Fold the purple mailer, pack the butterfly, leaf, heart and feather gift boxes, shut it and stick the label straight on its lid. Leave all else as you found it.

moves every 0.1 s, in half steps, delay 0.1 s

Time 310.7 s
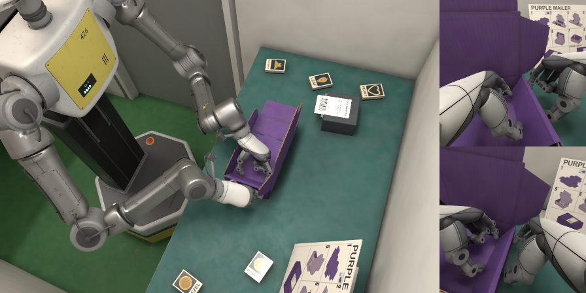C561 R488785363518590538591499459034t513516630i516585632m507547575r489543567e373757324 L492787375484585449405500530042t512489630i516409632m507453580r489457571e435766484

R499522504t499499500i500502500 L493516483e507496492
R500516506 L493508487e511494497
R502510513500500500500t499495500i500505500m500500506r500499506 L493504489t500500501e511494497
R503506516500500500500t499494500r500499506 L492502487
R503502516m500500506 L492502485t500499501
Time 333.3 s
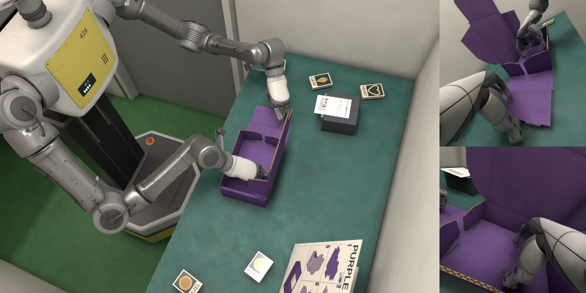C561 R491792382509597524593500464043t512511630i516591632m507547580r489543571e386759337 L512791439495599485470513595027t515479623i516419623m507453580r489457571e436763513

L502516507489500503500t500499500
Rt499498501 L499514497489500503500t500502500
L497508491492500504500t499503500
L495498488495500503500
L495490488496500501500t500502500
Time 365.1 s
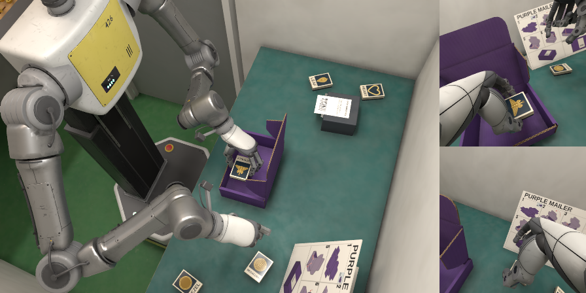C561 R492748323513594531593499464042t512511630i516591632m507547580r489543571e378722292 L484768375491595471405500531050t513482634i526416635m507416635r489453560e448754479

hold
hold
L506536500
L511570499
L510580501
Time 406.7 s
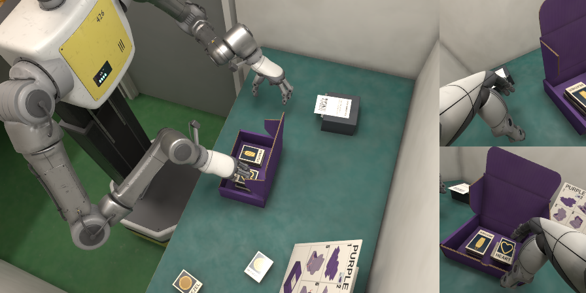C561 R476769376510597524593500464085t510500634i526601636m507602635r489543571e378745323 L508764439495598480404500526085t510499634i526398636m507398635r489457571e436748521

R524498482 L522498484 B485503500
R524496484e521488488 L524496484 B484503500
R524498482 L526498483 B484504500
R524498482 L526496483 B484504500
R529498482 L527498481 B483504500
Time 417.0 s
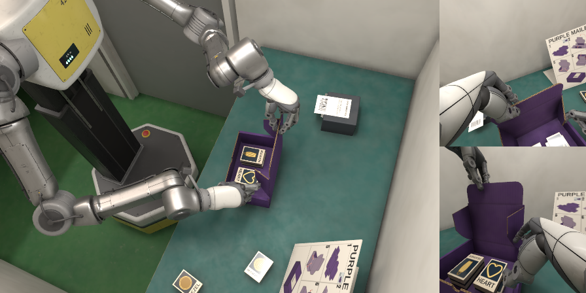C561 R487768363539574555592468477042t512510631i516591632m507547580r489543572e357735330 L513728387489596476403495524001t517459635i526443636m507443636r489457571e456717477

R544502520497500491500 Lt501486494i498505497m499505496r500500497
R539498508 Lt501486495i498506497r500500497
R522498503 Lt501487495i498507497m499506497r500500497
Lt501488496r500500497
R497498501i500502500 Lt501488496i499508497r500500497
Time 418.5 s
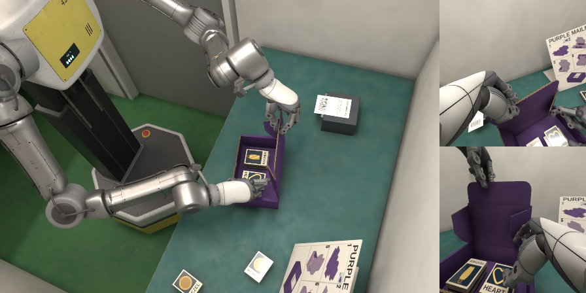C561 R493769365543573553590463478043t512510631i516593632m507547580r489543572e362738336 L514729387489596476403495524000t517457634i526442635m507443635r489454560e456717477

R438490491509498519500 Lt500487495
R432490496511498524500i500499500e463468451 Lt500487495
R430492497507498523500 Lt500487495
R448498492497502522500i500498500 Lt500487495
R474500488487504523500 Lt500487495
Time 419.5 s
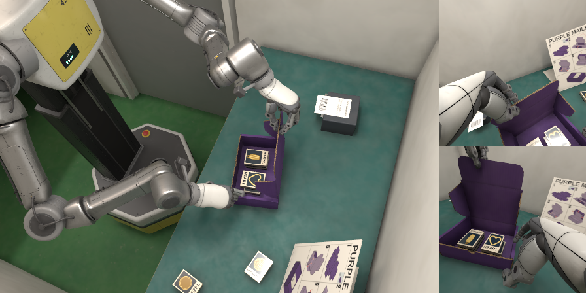C561 R473770356514592538596497471043t512510631i516591632m507547580r489543572e355731326 L514729387489596476403495524000t517457634i526442635m507443635r489453560e456717477

Lt500487495
Lt500487495
Lt500487495
R506498502 Lt500487495
R536502499494492500500 Lt500487495
R566508496489486501500 Lt500487495
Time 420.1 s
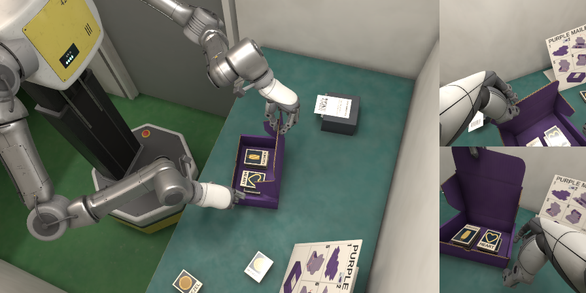C561 R476771355511593534596499473043t512510631i516591632m507547580r489543572e359730326 L513728387489596476403495524000t517457634i526442635m507443635r489453560e456717477

R561516498489486501500 Lt500487495
R537522501493492502500 Lt500487495
R513520504 Lt500487495
R501516504 L493496502499500496500t500487495m500504498
R497516503 L489498503497496484500t500487495
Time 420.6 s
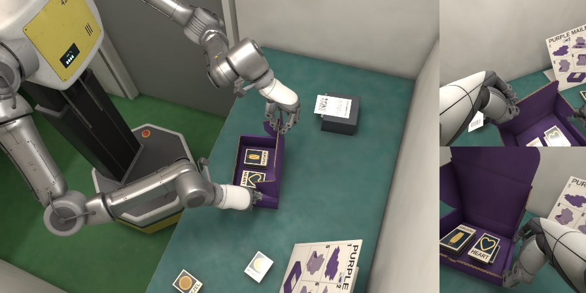C561 R485775355507595530598499480043t512510630i516591632m507547580r489543572e369727328 L513728387491597476403497524000t517457634i526442635m507443635r489453560e456717477

Rt500501500 L484502503496494474500t500487495
L482502505494494467500t500487495
R497516503499500497500 L479502506492494466500t500487495
R497516503t500501501 L477502505492494466500t500488496i497508497
L476502503494496465500t500488496i497509497
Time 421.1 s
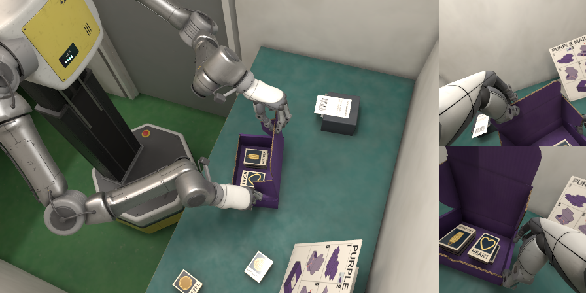C561 R485775355506595530598500480043t512510630i516591632m507547580r489543572e370727328 L510729388517594471404523518000t517457633i526442635m507443635r489453560e451725482

Rt500501501 L478504504494496465500t500488496
Rt500501500 L480506504492494466500t500488496e478528523
L480508504492496466500t500488496
L485510502494500467500t500488496
L504512499498500480500t499489496
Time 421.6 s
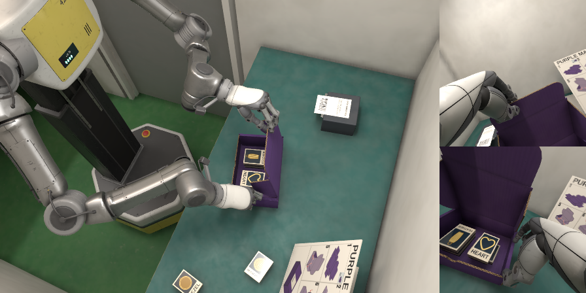C561 R485775355506595530598500480042t512511631i516591632m507547580r489543572e370727327 L505729388547582467416553512000t517456633i525441636m507442635r489453560e444734488

L522512496498500493500t499489496
L531516495499500496500t499489496m499506498
L530526497499500491500t499490497
L526536496498500485500t499491497i498512495m499507497
L526544496497500482500t500492497i498511496
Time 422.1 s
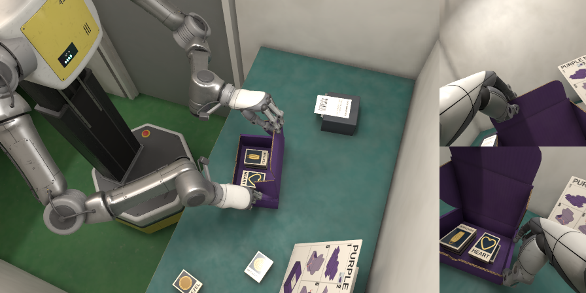C561 R485775355506595530598500480042t512511631i516591632m507547580r489543572e370727328 L510730388557575465423563511000t518452632i526438637m507440636r489453560e443735490

Rt500499500 L526554496498500480500t500493498e495506509
L525556495498500479500t500495498m500510495
L521552498499500477500t500495499
L518550497498500479500t500495498
Ri500501500 L513532500498500487500t500491497i498510497
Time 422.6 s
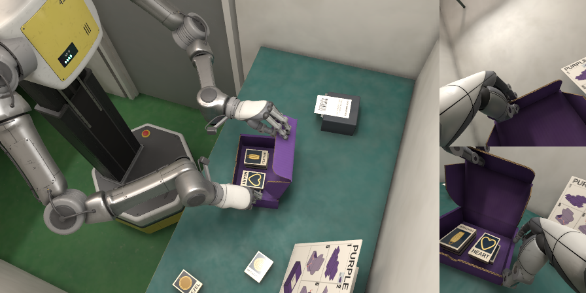C561 R485775355506595530598500480042t512510630i516590632m507547580r489543572e371727328 L516739387572559464439579509000t518454633i526439636m508438637r489453560e442736492

L506516500t501489495m499510496
R497516501 Lt501487495i498508498
hold
Rt500500501i500501500
hold
Ri500501500 L504506501t501491497i499506498m499508497
L497496503502500507500t500497499i500502499m500503499
L488486505503500511500t500501500i500499500m500499500
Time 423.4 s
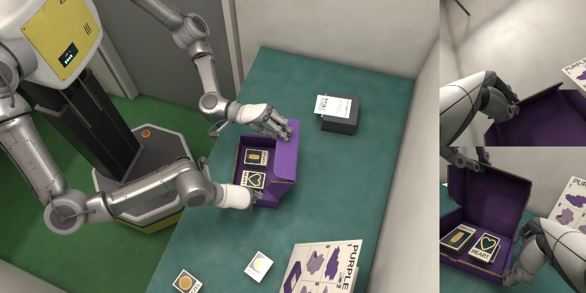C561 R485775355506595530598500480043t512510631i516591632m507547580r489543572e371727328 L516741387574556463443582508001t518455633i526439637m507437637r489453560e442736492

L485478508502500513500
L484476510502498513500
L487476508502498513500
L487476507502500513500t500501500i500499500m500498500
L490476505502500513500t499505500i499495500m500495500e508494496
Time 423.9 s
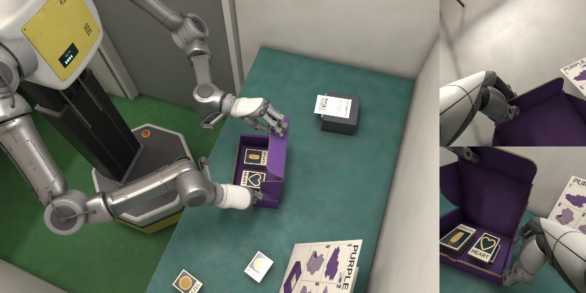C561 R485775355506595530598500480043t512510631i516592632m507547580r489543572e371727328 L512735388567565464434574510003t517457633i526438637m507436637r489453560e440738493

Rt500500499 L492478504502498515500t500502500i500498499m500500499r500502503e509492492
L493480502502498515500t499504500i500495499m500498499
L491482501502500515500i500498499m500500499r500502505
Rt500501500i500499500 L490482499503500516500t499507501i500496500m500496500r500501505
L489480495505500518500t499505501i500499500m499499500r500501506
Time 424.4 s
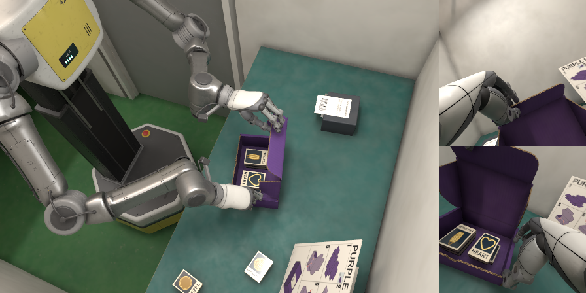C561 R485775355506595530598500480044t512510630i516592632m507547580r489543572e370727328 L509730389558574465424564511012t517462634i526433636m507433636r489455564e442736491

L490480493505498518500t499507501i500497500m499497500r500501505
Rt500501501 L490482493505498518500t500503500i500500499m500500499r500501504
L492486493504500520500t499505500i500497500m500496500e514482475
Rt500502501 L495486490504500520500t500501500i500499500m500499500e523474480
L504492489504498520500t499504500i500496500m500496500e526470479
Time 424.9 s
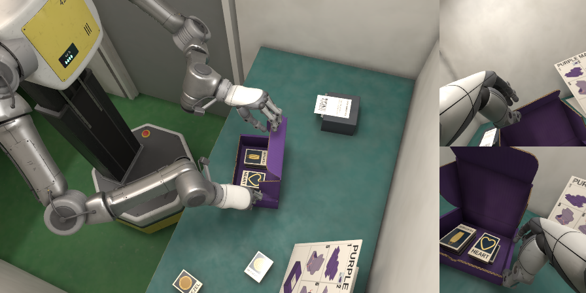C561 R485775355506595530598500480043t512510631i516591632m507547580r489543572e370727328 L506726387546583468415551513022t515469634i526431635m507431635r489457571e444733485

L512496487504498520500t500502500i500499500m500499500e527466479
L521502486504500520500t499505500i500495500m500495500e527466479
L528506486504500520500t500501500i500499500m500499500e529462480
L528510486506500521500t499504500i500496500m500496500e524464476
L526514485505500518500t500501500i500499500m500499500e517470474
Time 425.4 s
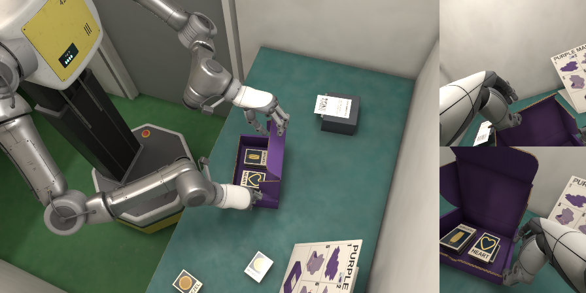C561 R485775355506595530598500480042t512511631i516591632m507547580r489543572e370727327 L509727382528592472406532514031t515473634i526426635m507426635r489457571e452723479

Rt500500499 L518524483503500516500t499505500i500496500m500496500e516472482
L514534483504498514500t500501500i500499500m500499500e516474488
L507544485503498509500t499504500i500496500m500496500e508486488
Rt500501500i500501500 L500552487502500507500t499506500i500494500m500494500
L492556493502500507500t499509500i500490500m500490500
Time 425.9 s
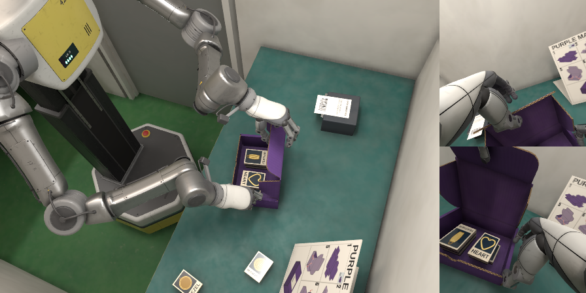C561 R485775355506595530598500480043t512510630i516590632m507547580r489543572e370727328 L513735378516596476403520514038t514477634i526423636m507422635r489457571e455718475

L484554499502500507500t498511500i500489500m500489500
L463530505501500509500t498511500i500489500m500489500
Ri500501501 L440506511500500513500e498508512
L429498513502500520500t500503500r500501501e510496516
Rt500501501 L429496513504500526500t500501499e515486511
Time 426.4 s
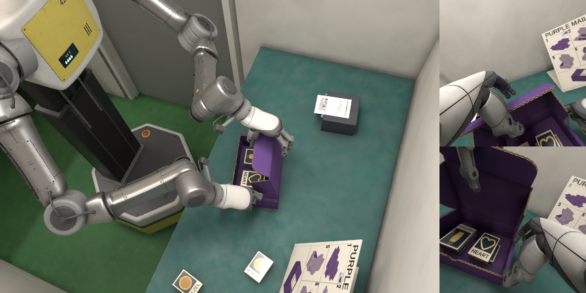C561 R485775355506595530598500480043t512510630i516591632m507547580r489543572e370727328 L502744378507597478402510514069t511493634i526407636m507407636r489456571e452722477

L431502512504500533500t500499500e515484507
L434508511506500535500t500499500e504494499
L436516509507500538500t500499500m500502500e500498494
Ri500500499 L445522508505502537500e506492500
L465514504503502524500i500502500m500503500e510488501
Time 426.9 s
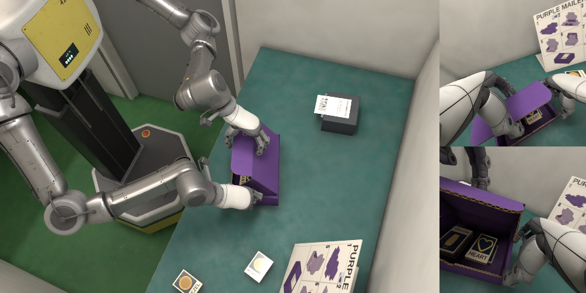C561 R485775355506595530598500480042t512511631i516592633m507547580r489543572e370727327 L485746381481596482402483514071t512492634i526406636m507404636r489457571e453721478

Lt500496500
L499500502501500503500t500493500i500503500m500505499r500499498
Lt500501500i500499500m500503500r500499500
L501502503501498504500t500502500i500499500m500503500
Rt500500499 L506510502502492515500r500500501
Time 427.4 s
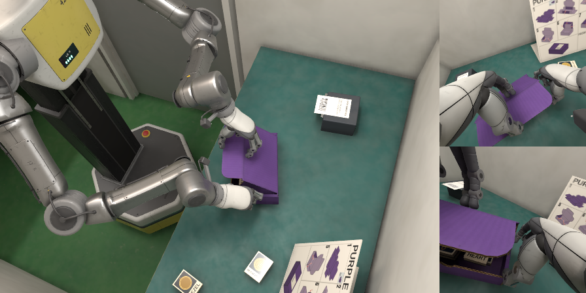C561 R485775355506595530598500480042t512511631i516592632m507547580r489543572e370727327 L481748381471594483405473514065t512488634i526408636m507405635r489456570e454719478

L508518502504488522500m500503500e504490489
L501520503501490504500t500501500e504496501
Rt500499500 L493518502498496479500
L489518503497500463500
Rt500500501 L487518502495502461500m499499500
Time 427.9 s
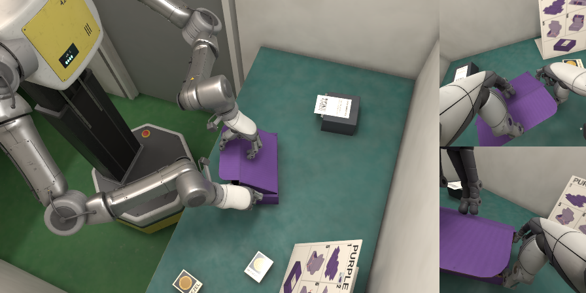C561 R485775355506595530598500480043t512510630i516592632m507547580r489543572e370727328 L481752382473595482404474507068t512491634i526407636m507408635r489456571e454721479

L489520503495500461500
L491524503495500461500m499499500
L495528503495500461500m500499500
L499530502493500462500e489518515
Rt500499501 L510532501494500473500
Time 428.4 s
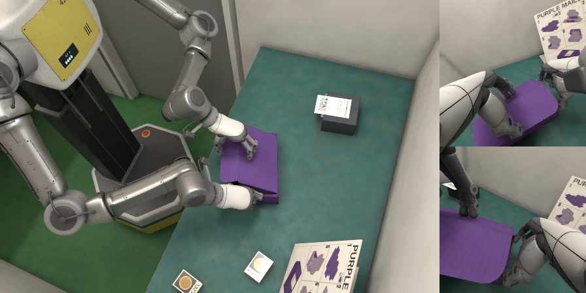C561 R485775355506595530598500480042t512511630i516592632m507547580r489543572e370727328 L480758382508597478401510508069t512492634i526407636m506407635r489456571e450727483

L521532498497502484500
L532528498500502500500
L535522496501500509500t501497500
L526512498500500508500t501494500
Lt501491500
